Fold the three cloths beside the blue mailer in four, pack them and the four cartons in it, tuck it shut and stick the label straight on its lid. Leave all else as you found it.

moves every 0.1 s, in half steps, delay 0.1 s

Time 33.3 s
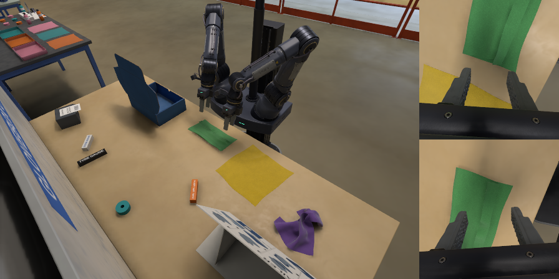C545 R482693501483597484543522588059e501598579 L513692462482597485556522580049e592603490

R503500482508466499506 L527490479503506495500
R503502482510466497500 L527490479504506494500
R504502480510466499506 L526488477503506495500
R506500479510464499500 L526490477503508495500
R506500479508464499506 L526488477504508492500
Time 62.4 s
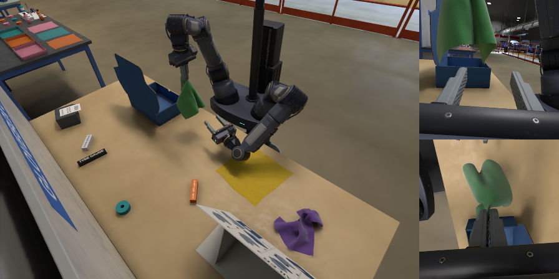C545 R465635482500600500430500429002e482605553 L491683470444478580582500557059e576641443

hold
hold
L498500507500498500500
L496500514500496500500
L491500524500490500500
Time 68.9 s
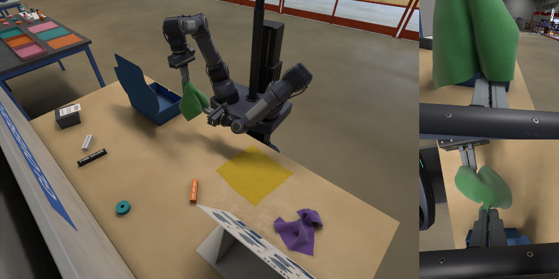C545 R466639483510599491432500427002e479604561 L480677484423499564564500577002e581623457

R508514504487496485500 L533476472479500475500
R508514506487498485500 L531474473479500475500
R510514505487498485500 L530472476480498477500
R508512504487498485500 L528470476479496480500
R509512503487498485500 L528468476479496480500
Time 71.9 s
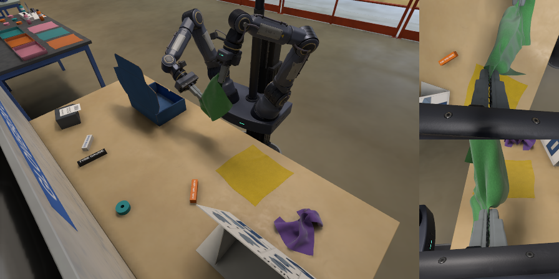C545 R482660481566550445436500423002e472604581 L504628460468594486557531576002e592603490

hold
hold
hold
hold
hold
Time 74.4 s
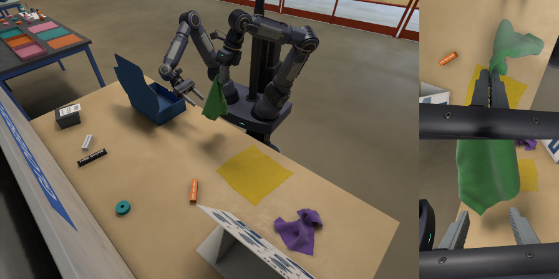C545 R477672488570542442437500423054e468606581 L504628460468594486557531576002e592603490

hold
hold
hold
hold
hold
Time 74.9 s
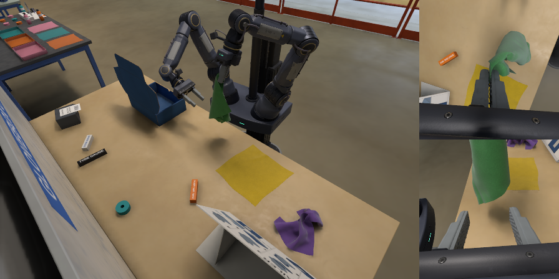C545 R477673489570542443437500423054e468606581 L504628460468594486557531576002e592603490

hold
hold
hold
hold
hold
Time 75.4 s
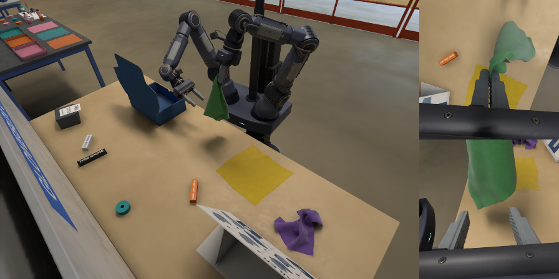C545 R477673489570542443437500423054e468606581 L504628460468594486557531576002e592603490

hold
hold
hold
hold
hold
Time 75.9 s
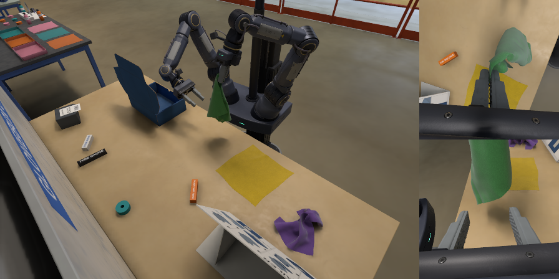C545 R477673489570542443437500423054e468606581 L504628460468594486557531576002e592603490

hold
hold
hold
hold
hold
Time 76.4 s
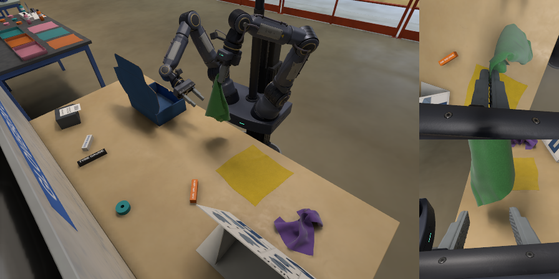C545 R477673489570542443437500423054e468606581 L504628460468594486557531576002e592603490

hold
hold
hold
hold
hold
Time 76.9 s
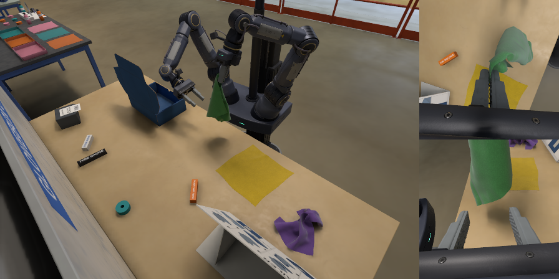C545 R477673489570542443437500423054e468606581 L504628460468594486557531576002e592603490

hold
hold
hold
hold
hold
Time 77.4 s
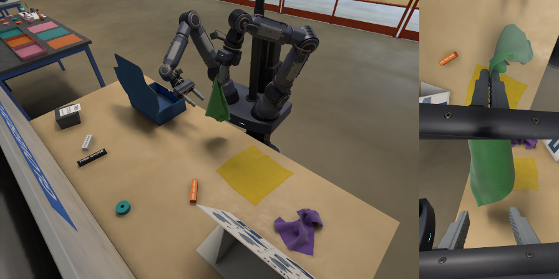C545 R477673489570542443437500423054e468606581 L504628460468594486557531576002e592603490

hold
hold
hold
hold
hold
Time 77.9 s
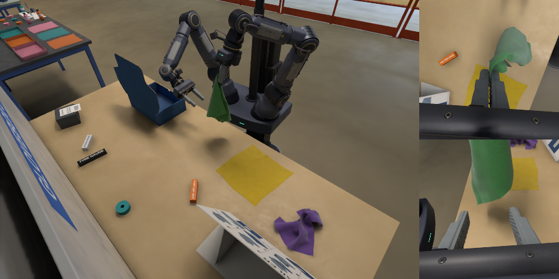C545 R477673489570542443437500423054e468606581 L504628460468594486557531576002e592603490

hold
hold
hold
hold
hold
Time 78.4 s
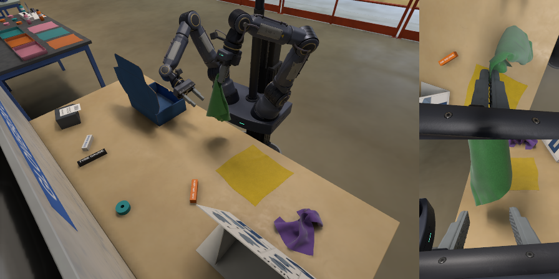C545 R477673489570542443437500423054e468606581 L504628460468594486557531576002e592603490

hold
hold
hold
hold
hold
hold
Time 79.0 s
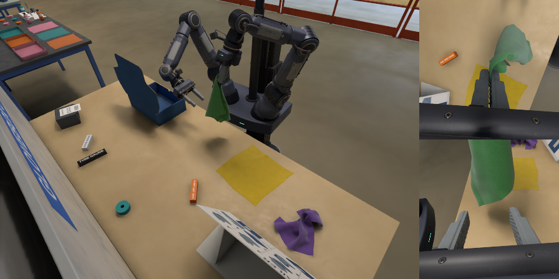C545 R477673489570542443437500423054e468606581 L504628460468594486557531576002e592603490

hold
hold
hold
hold
hold
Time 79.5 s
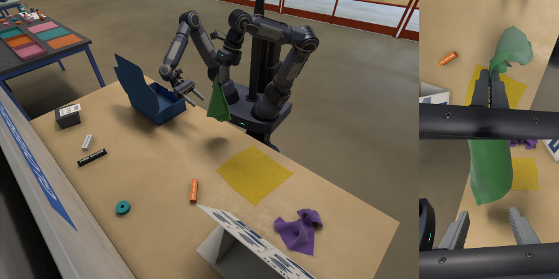C545 R477673489570542443437500423054e468606581 L504628460468594486557531576002e592603490

R502498499
R504498499 L503500501500502500500
R508498499 L504500499498504501500
R510498499 L506498498497506499500
R511498496498498501500 L508498499497508499500
R513498496 L510498497497508499500
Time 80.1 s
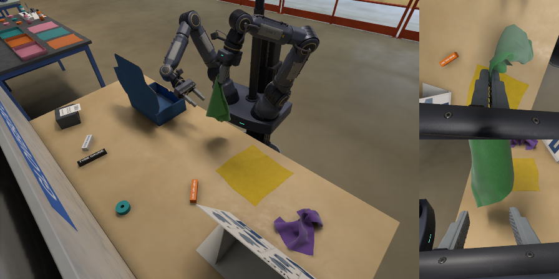C545 R478672488570542443437500423054e468606581 L505628460468594486559531575002e593603490

R517498494499498498500 L511498496495512497500
R518496492499498498500 L511500496495514497500
R520496491 L513500494493516498500
R522496491500496500500 L515500493493518498500
R524496490499496498500 L515498495493520498500
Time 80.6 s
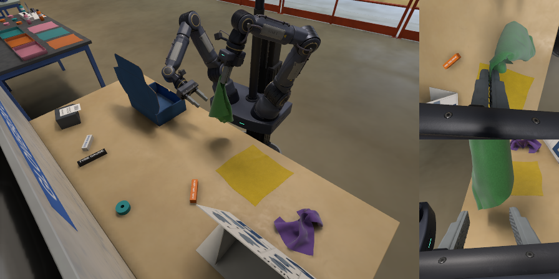C545 R483672486572541444438500421054e468606579 L508628458468594486569533564002e595603492

R525496487497496499500 L515498493492522496500
R527496487497496499500 L516498493492524496500
R525496486499496498500 L516498493492524496500
R525496486499496498500 L516500493491524497500
R525496487497496499500 L516500493491524497500
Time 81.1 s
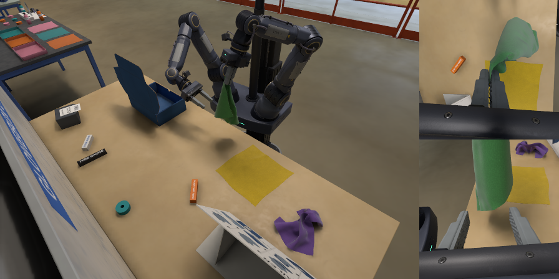C545 R489671482574540446442500419054e467606576 L511628456468594487581535548002e597603492

R523496488497496499500 L515498495491526497500
R522496489499496498500 L515498495491526497500
R518496490499494498500e503500482 L513500496492524496500
R516496491499494498500 L513498496492524496500
R516496491499492498500 L511498496491526497500
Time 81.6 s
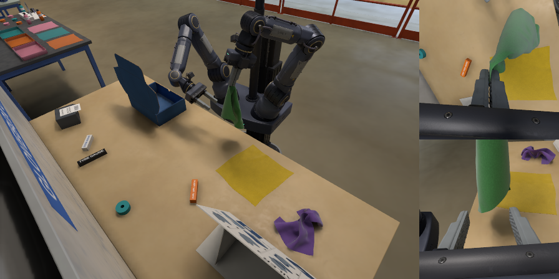C545 R495670478577538449445500416054e467607572 L515628454468594486591535524002e599603494

R516496491497490499500 L510498497491526497500
R516496491497488499500 L510500497490524495500
R512496492499488498500 L510498497492524494500
R511496490499488498500 L508498499492526496500
R511498490499488496500 L506500500491526497500
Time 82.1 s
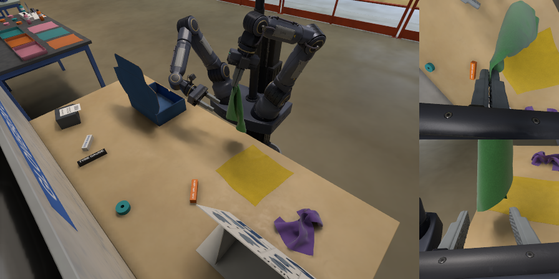C545 R499670475583536457454500411054e466608566 L518628452468594486595532499002e600603495

R510498491499488496500 L504500501491524497500
R507496489499490498500 L504498501492524496500
R507496489499490498500 L506498500492524496500
R508496491499488498500 L506498500491526497500
R508496491497488499500 L504498501491526497500
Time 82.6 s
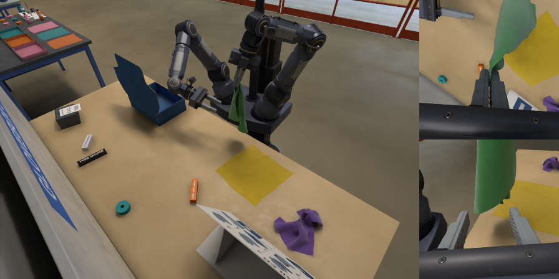C545 R501669472588534466463500407054e463611559 L519628452468594486593528474002e601603496

R507498489497488499500 L504498501491524497500
R505498490499488498500 L504498501491524497500
R506498492499488498500 L504498501492526496500
R506498492499490496500 L504498501492526496500
R503498491499490498500 L504500501491526497500
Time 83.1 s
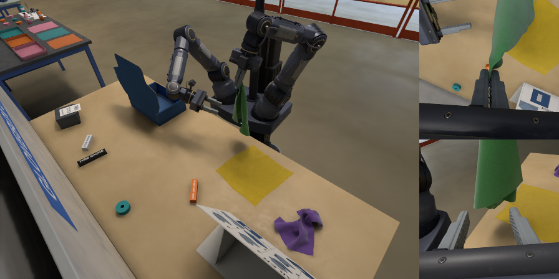C545 R503669468592532477475500403054e461616551 L520628451468594487583521448002e601603496

R501498491499488498500 L505500503491524497500
R503498491499488498500 L505498503492524496500
R503498491499488498500 L503498501492524496500
R503498491499490498500 L503498501491524497500
R502498493499492498500 L503498501493518498500
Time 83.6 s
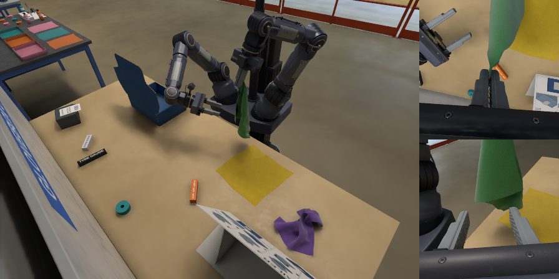C545 R503669465595530487486500401054e460620543 L521628451468594486569514429002e602603497

R501498497 L503498501495512497500
R499498498500496500500 L501500502497508499500
R499500498500496500500 L499500504497508499500
R499500498500496500500 L501498502497508499500
R499498498499496498497 L503498501497508499500e503504489
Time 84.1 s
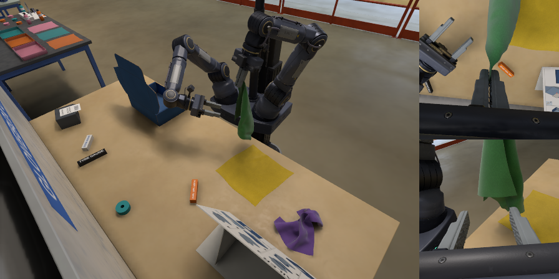C545 R503669464595529491491500400054e460622541 L521628451468594486562510422002e602603497

R501498497 L501500502497508499500e506506479
R501498497500496500500 L503502501497510497500e509510470
R501498496500496500500 L503498503495514497500e513514464
R499498496500496500500 L505496503496514499500e516518459
R499498498499494498500 L505496503496512499500e515520457
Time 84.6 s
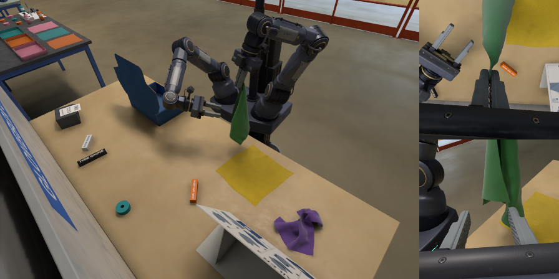C545 R503668463596529494494500400051e460624538 L521628451469594486556507417002e603604493

R501500496499494498500 L503498503496514499500e510522455
R498500492499492498500 L501498504493520498500e507528445
R497498490500490500500 L503498501492520496500e505532437
R498498492500490500500 L503498501492518496500e499530439
R498498494499492498500 L501498504495518497500e495530445
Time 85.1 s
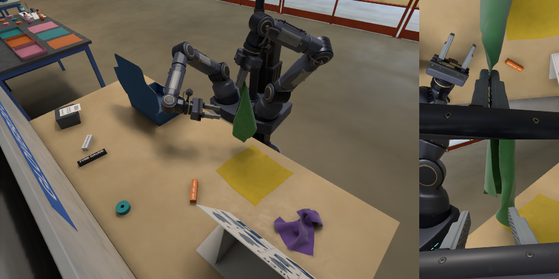C545 R502668460596528502502500400051e460629532 L522628451468594486541501409002e606613476

R498498494499494498500 L501500504495516497500e492530450
R498498494499494498500 L499500504495514497500e490526457
R499498496499494498500 L499500504496512499500e488524462
R499498498500496500500 L501498504497508499500e488520470
R500498500500496500500 L501498502497506499500e488516477
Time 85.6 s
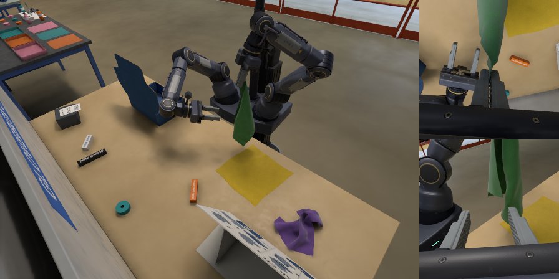C545 R502668458596526508508500400051e460633528 L522628451467594486528496404002e603620465

R498498501 L499498503497506499500e490512482
R498500501 Le494508487
L501498504
hold
hold
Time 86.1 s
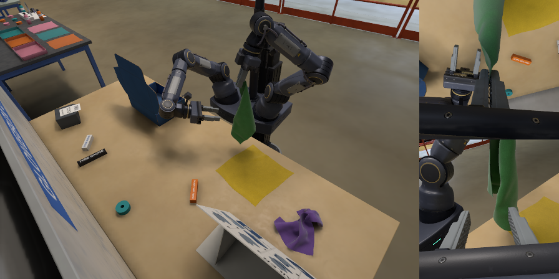C545 R501668458596526509510500400051e460634527 L522628451468594486525495403002e602621462

hold
hold
hold
L499498504
hold
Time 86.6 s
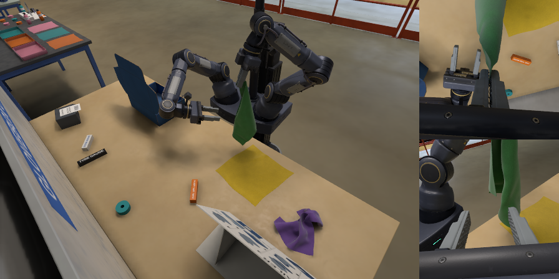C545 R501668458596526509510500400051e460634527 L522628451468594486525495403002e602621462

hold
hold
hold
hold
hold
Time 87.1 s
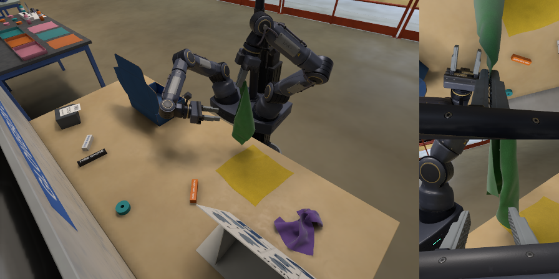C545 R501668458596526509510500400051e460634527 L522628451468594486525495403002e602621462

hold
hold
hold
hold
hold
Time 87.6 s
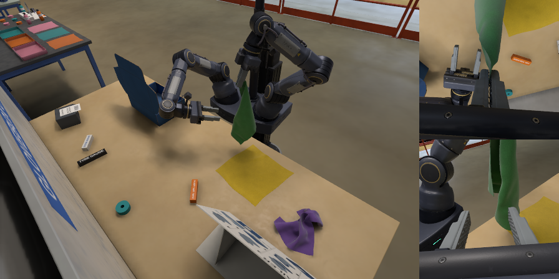C545 R501668458596526509510500400051e460634527 L522628451468594486525495403002e602621462

hold
hold
hold
hold
hold
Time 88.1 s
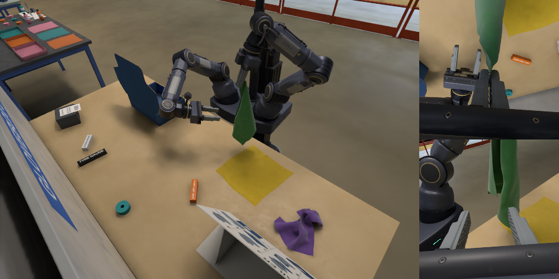C545 R501668458596526509510500400051e460634527 L522628451468594486525495403002e602621462

hold
hold
hold
hold
hold
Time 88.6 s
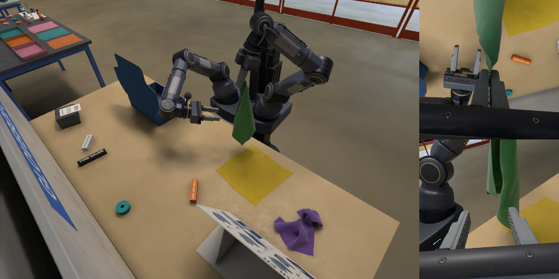C545 R501668458596526509509500400051e460634527 L522628451468594486525495403002e602621462

hold
hold
hold
hold
hold
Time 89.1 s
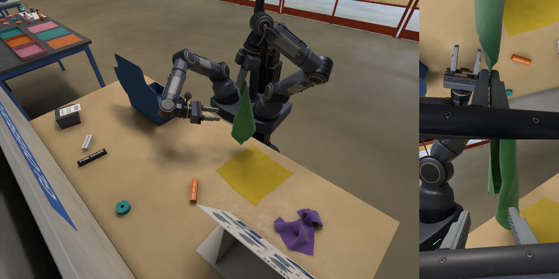C545 R501668458596526509509500400051e460634527 L522628451468594486525495403002e602621462

hold
hold
R501498504500502500500
R504498505501504497497
R507500508501510496500
R509500510503514495500
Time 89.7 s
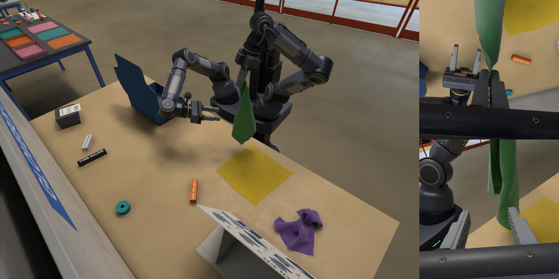C545 R502668458597525507507500400051e460633528 L522628451468594486525495403002e602621462

R514500512502520493500
R518502515503524491500
R518502517503526491500
R520504517503526491497
R520504517504528488500
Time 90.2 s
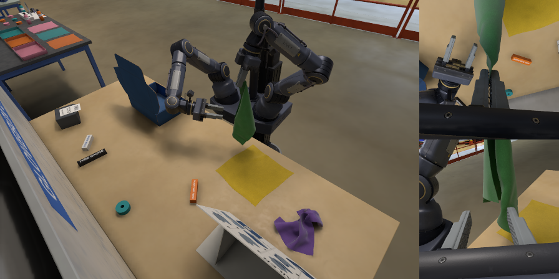C545 R506669461598518487486503401045e458626538 L522628451468594487525495403002e602621462

R520504517505528490500e504474539
R523506518503528491500
R523506518503526491497
R523506518505526490500
R525506517504526488500
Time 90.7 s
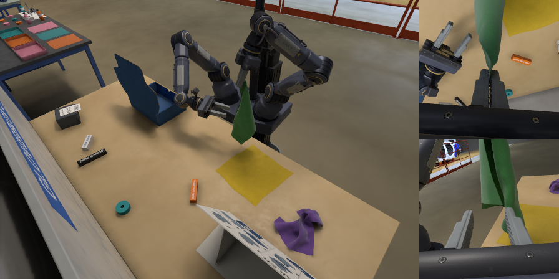C545 R512671465592509463462510408042e458619549 L522628451468594486525495403002e602621463

R526508517503528489500
R528508514503528491497
R533510512503528491500
R537512511503526491500
R539512508505526490500
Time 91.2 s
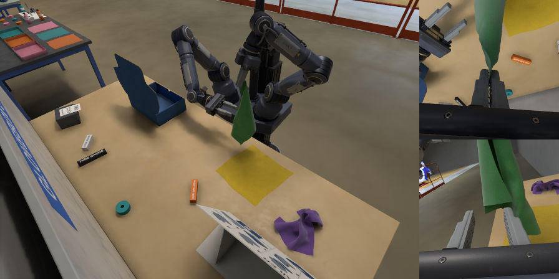C545 R520674468580502440441518421039e459616555 L522628451468594486525495403002e602621462

R540512506505526490497
R535512505504522492500
R527510504502516493500
R518506503501512496500
R509502501501506497500
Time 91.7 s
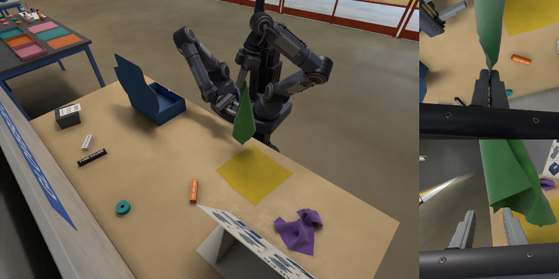C545 R529677469567498426429525435036e461616551 L522628451468594486525495403002e602621463

R505500503
R501498502500502500500
hold
hold
hold
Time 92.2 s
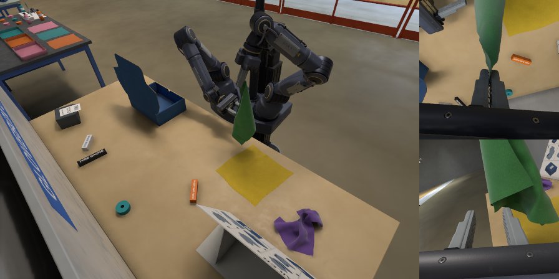C545 R530677469565498424427526437036e462615550 L522628451468594486525495403002e602621462

hold
hold
hold
hold
R497498505500496500500
R493498504498492501500
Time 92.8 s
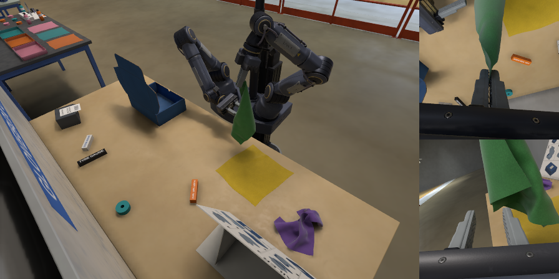C545 R530677469565498424427526436036e462615550 L522628451468594486525495403002e602621462

R485494505497488503500
R481492506497482503500
R475490506497478503500
R470490506497474505500
R472490503496472506500
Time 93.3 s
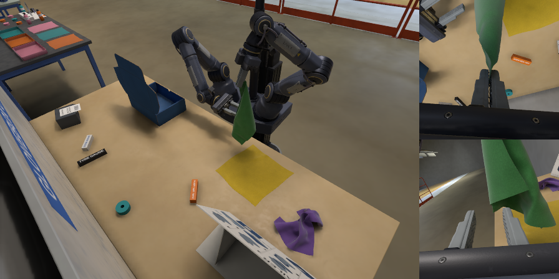C545 R526676470575498434436523427036e459616553 L522628451468594486525495403002e602621462

R474490498496472506497
R477490493496470506500
R480490492496472506500
R482490489497472505500
R484488484497472505500
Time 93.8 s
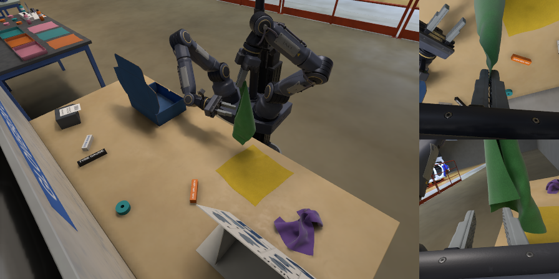C545 R518673469591501458459517411033e456620550 L522628451468594486525495403002e602621463

R485490480496472506500
R486490477496472506500
R487490475496472506500
R489490472496472506500
R491492473497476503500
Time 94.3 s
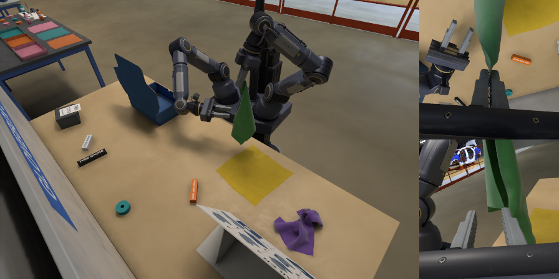C545 R514671462599506484483512402033e456628537 L522628451468594486525495403002e602621463

R495492478497482503500
R498492486499488503500
R499494492498492501500
R499498496
hold
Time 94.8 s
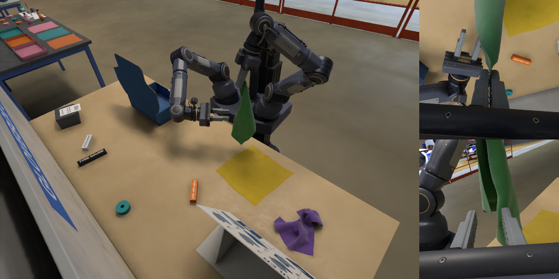C545 R512669457600508498497510401033e458633530 L522628451468594486525495403002e602621463

R501498502500500500500
hold
hold
R504498505
R508498506
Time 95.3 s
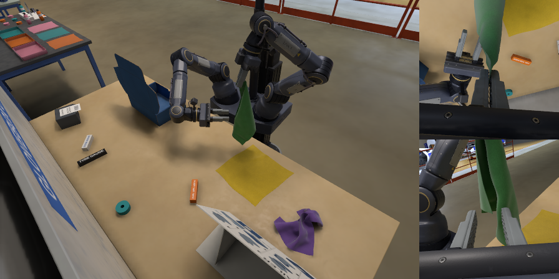C545 R512670457600508498497510401033e458633530 L522628451468594486525495403002e602621463

R515498508
R521500508
R525500506
R525500506
R525500505
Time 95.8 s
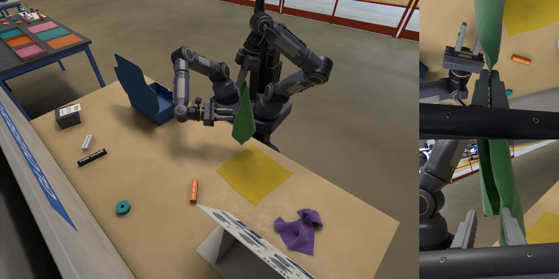C545 R518670458600508498497510401033e459631530 L522628451468594486525495403002e602621463

R525500505
R527500504
R523500501e513494494
R519500500
R511500501
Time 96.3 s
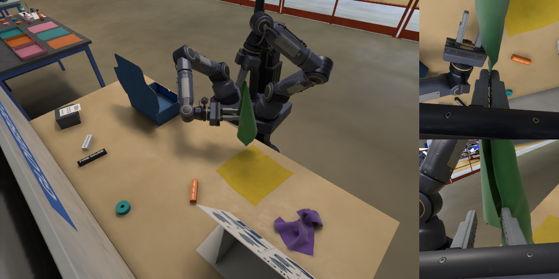C545 R524670458600508498497510401033e461630530 L522628451468594486525495403002e602621463

R505500503
hold
hold
hold
hold
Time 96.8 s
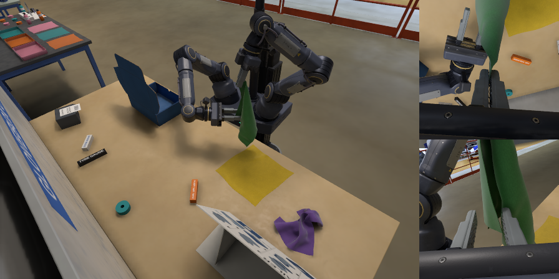C545 R525670458600508498497510401033e462630529 L522628451468594486525495403002e602621462

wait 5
R501500502500500500489
hold
hold
hold
R499498504500500500489
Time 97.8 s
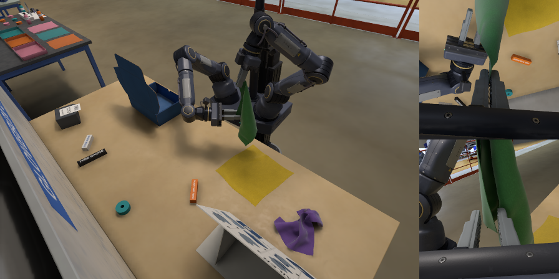C545 R525670458600508498497510401022e462630529 L522628451468594486525495403002e602621462

hold
hold
R501498502
R501498502500500500494
R501498502500500500494
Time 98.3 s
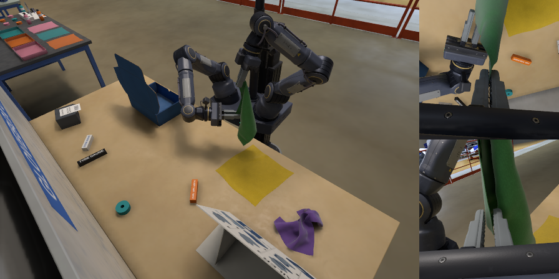C545 R525670458600508498497511401005e462630529 L522628451468594486525495403002e602621462

hold
hold
hold
hold
hold
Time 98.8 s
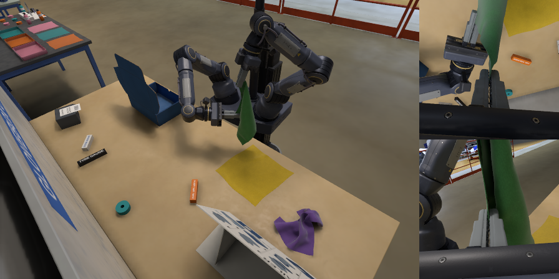C545 R525670458600508498497511401002e462630529 L522628451468594486525495403002e602621462

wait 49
R499500503
R497500505501502502500 L501500504500498500500
R494500506499502504500 L499500504500496500500
R492498509499502504500 L499500504500494500500
R489500510500504506500 L499502503502490499500
R487500511499506509500 L501502502502488499500
